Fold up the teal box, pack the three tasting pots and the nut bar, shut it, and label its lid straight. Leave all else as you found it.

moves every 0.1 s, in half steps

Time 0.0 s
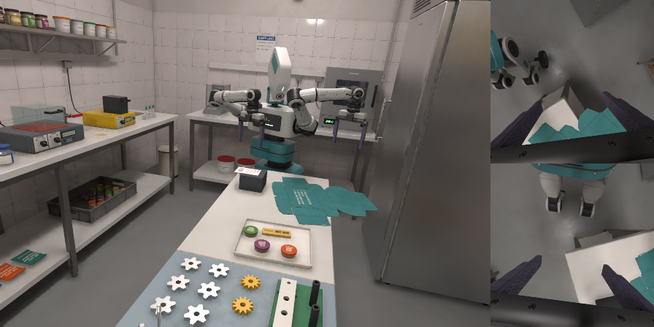C519 R511611645500600500579500439128e458557697 L637596621500600500579500439128e563541626

hold
R500496500 L500496500
R500484500e500484500 L500484500e500484500
R500468500e500466500 L500468500e500466500
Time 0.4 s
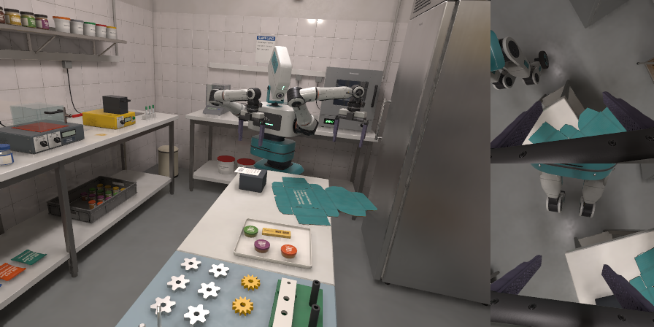C519 R511608645500600500579500439128e458556697 L637594621500600500579500439128e563540626

R500454500e500456500 L500454500e500456500
R500446500e502454500 L500446500e500454502
R500452500e502456500 L500452500e500456502
R500458500e500458500 L500458500e500460500
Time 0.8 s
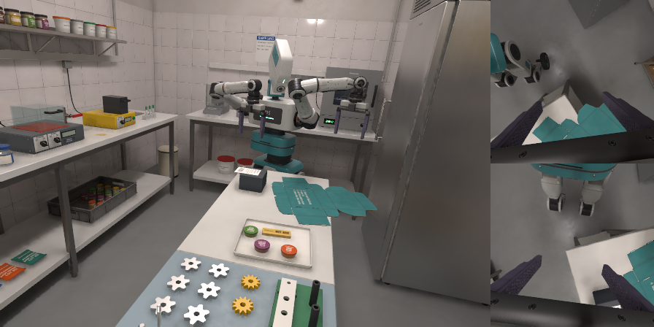C519 R511598645500600500579500439128e459546697 L637584621500600500579500439128e563530627

R500460500e500458500 L500460500e500460500
R500460500e500458500 L500460500e500460500
R500462500e500460500 L500462500e500460500
R500464500e500462500 L500464500e500462498
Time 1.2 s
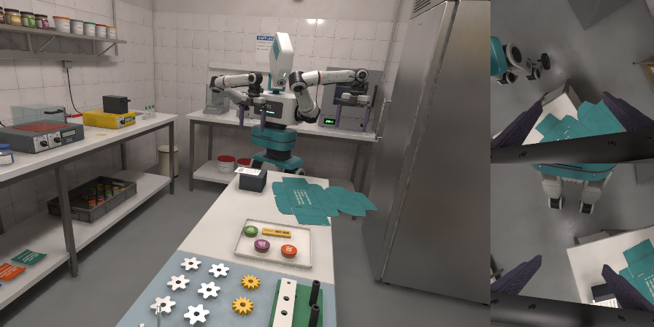C519 R511588645500600500579500439128e459537697 L637574621500600500579500439128e563521627

R500472500e498466499 L500472500e500464498
R500486500e498480499 L500486500e500476498
hold
hold
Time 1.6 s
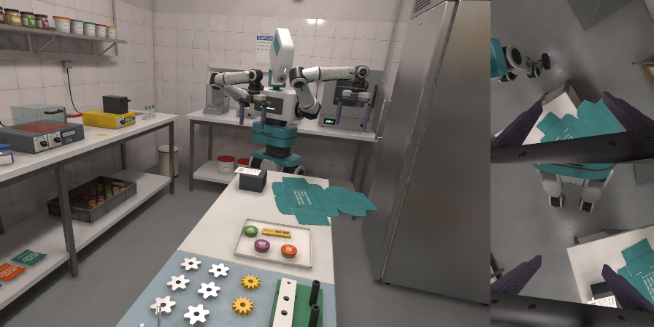C519 R511586645500600500579500439128e458532697 L637571621500600500579500439128e563516626

hold
hold
R472500494490532500460
R445502486480562503460
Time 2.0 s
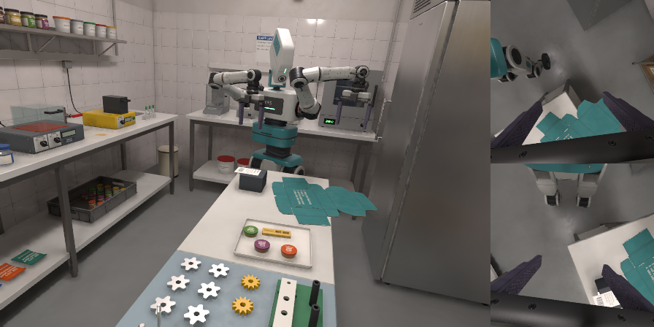C519 R507586644499600495568497427128e456532698 L637571620500600500579500439128e563516626

R433504485476574504460
R433504487476574504460
R435504487476574502460
R433502487476574502460
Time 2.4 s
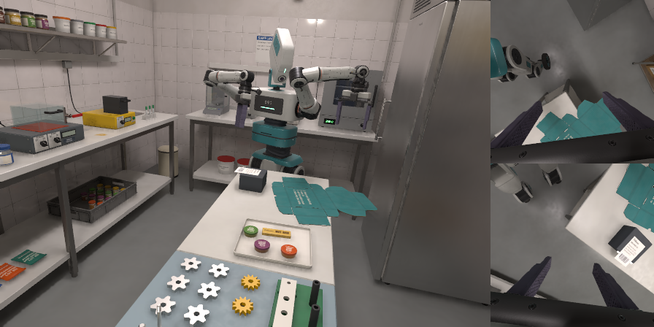C519 R495587642491598481526484405088e448530708 L637571621500600500579500439128e563516626

R431502488475574500460
R433502487472572496460e480490536
R435502487469570491460e477494541
R437500486466568488471
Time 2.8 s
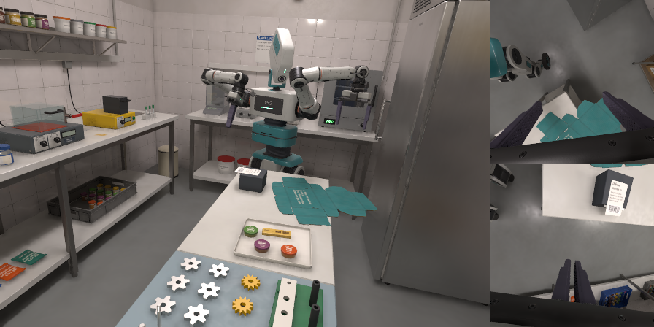C519 R478587639479592468466462414000e444528716 L637571621500600500579500439128e563516626

R435502487463568484500
R435502487461566485500
R434502489463566484500
R434500489463566484500
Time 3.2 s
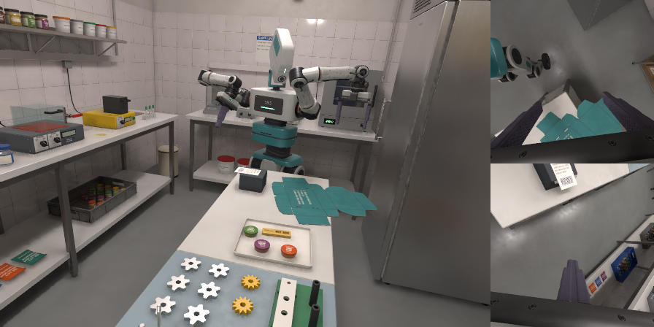C519 R463588637469584455427449455000e438531725 L637571621500600500579500439128e563516626

R434502489460564481500
R435500487457560475500
R435500487454556472500
R436500489452554470500e475534541
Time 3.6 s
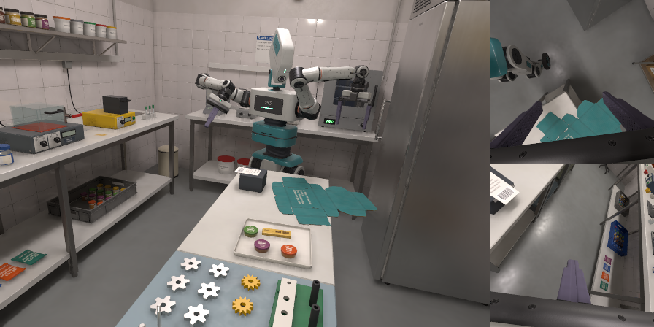C519 R449588634461574444409459508000e433537732 L637571621500600500579500439128e563516626

R436500489449552469500e479534540
R436500489449552469500
R436500489451554469500
R438498490454550472500
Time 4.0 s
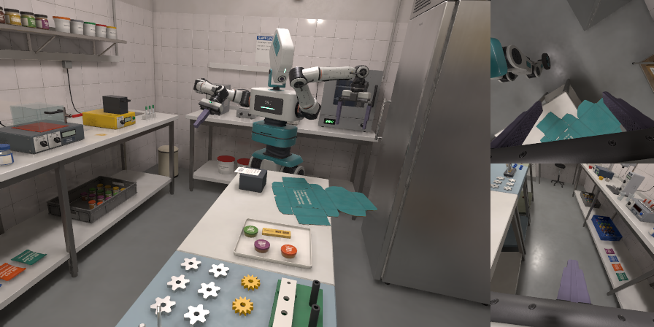C519 R435588632453561436416491554000e429545739 L637571621500600500579500439128e563516626

R460500495472530484500
R487500499490510494500
R500498500
hold
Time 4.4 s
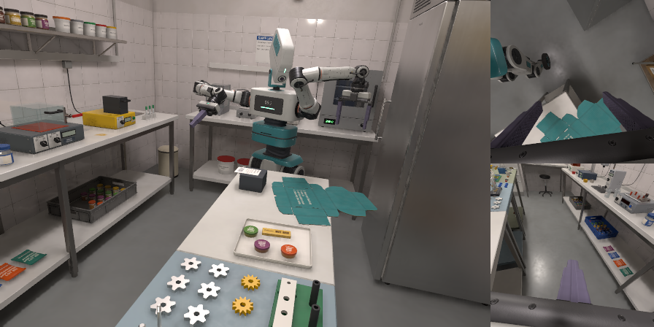C519 R431588632450558435421500561000e428548741 L637571621500600500579500439128e563516626

hold
L502500500
L509500496497504497500
L518500489496508493500
L525500486495512489500
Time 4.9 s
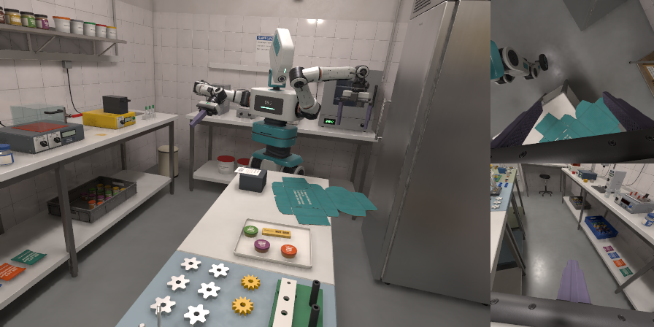C519 R431588632450558435421500561000e428548740 L639571619503600498577497436128e563516626

L535500481492514485500
L543498475489518482500e501492506
L552494469490520478500e502490508
L559490465489524472500e500492508
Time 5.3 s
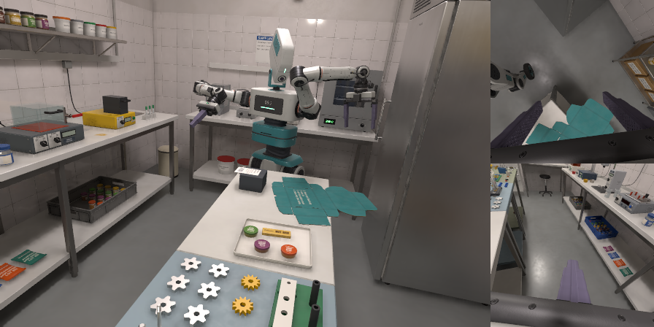C519 R431588632450558435421500561000e428548740 L648571614515598491567483428128e564515627

L567486461488526468500e500492508
L570478458487526464500e502490508
L576468455488526460500e502490508
L579460454490524457500e502490508
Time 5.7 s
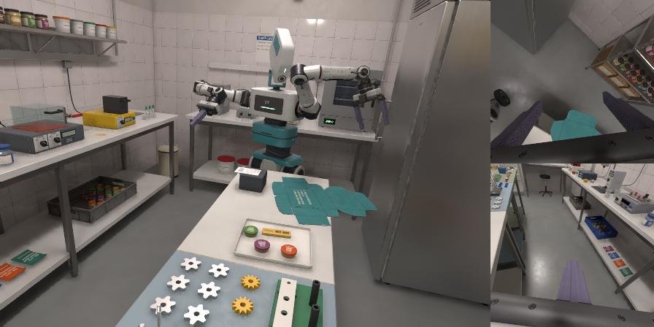C519 R431588632450558435421500561000e428548740 L663566605536590477544461419128e564513629

L584450455491522453500e502490510
L585440461492520449500e502490510
L585430469493518446500e501488512
L583420478497512443500e501488512
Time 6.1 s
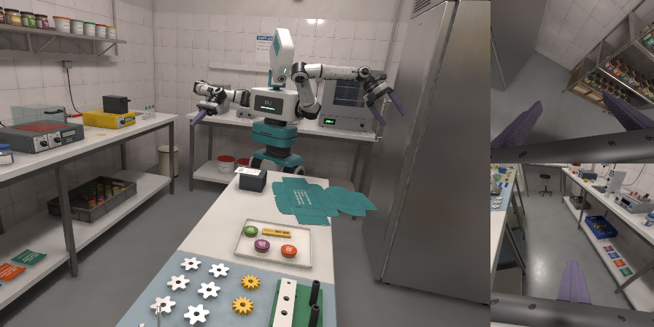C519 R431588632450558435421500561000e428548740 L682554596561570464513446417128e566510631

L580412489499506443500e501488512
L575406503502500442500e501486512
L568406519507494443500e503486514
L561414531514488445500e505486513
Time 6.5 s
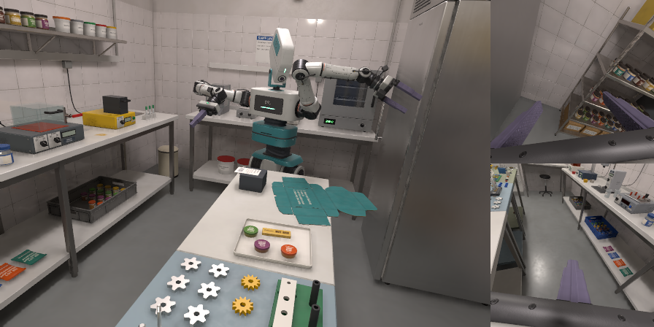C519 R431588632450558435421500561000e428548740 L698534596585539464489447416128e567507633

L553424541521482450500e510484514
L546438545530480454500e515482513
L537454544540478460500e521482511
L527468545547474466500e525480510
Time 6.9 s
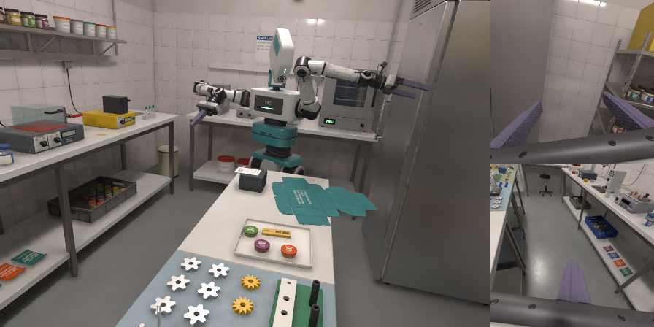C519 R431588632450558435421500561000e428548740 L708522603597515479485467407128e571503636

L518470539548474470500e525482508
L509470537545470475500e526488504
L498468535534466477500e522494497
L486468536520462481500e518500489
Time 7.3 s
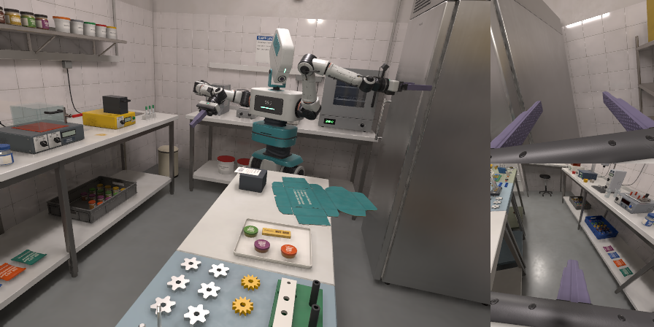C519 R431588632450558435421500561000e428548740 L711514613600495506506504400128e576500637

L474472535504458483500e512508481
L461484536492456485500e508518473
L451502535483456490500e505522470
L444520532478458493500
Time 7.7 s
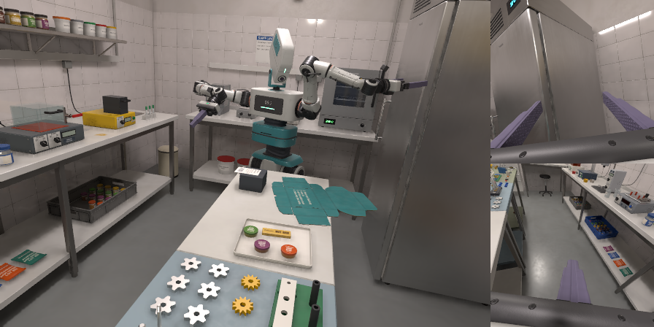C519 R431588632450558435421500561000e428548740 L703511621592487538538498407128e578503632

L439534529479458497500
L436546524480460503500
L434556518483462508500e504524474
L435558514484466512500e502524475
